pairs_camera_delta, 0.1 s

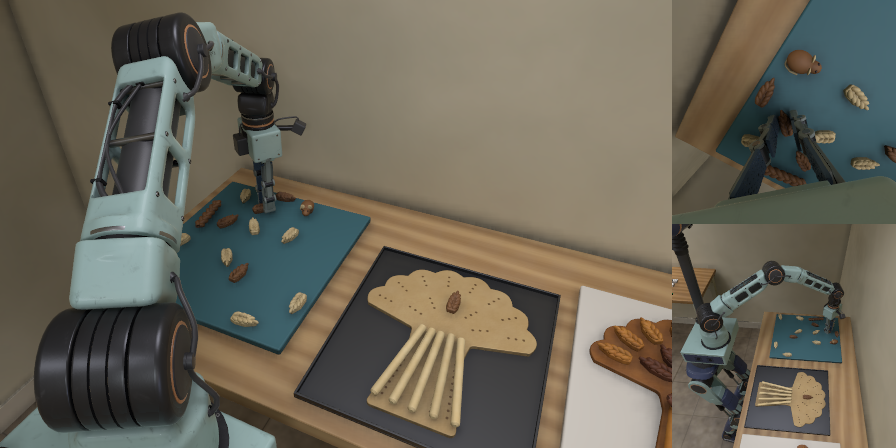R -153 -54 1125, 0 80 61, 44 54 -71, 22. Base. Camera 674, -1 -80 -60

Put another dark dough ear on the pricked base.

position x=+0 y=-3 z=-2 grip=-1
